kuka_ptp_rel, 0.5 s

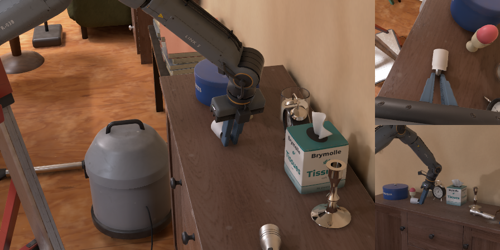R joints -38 53 79 25 57 56, 509 492 19, -31 21 -93, 55 84 0, 15. Torso joints 624. Camera 1292 -695 903, -53 68 -51, 80 60 -4

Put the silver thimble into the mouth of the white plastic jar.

PTP_REL {A1 -0.72, A2 -0.26, A3 0.10, A4 -0.27, A5 0.12, A6 0.23}
GRIP(11.3)
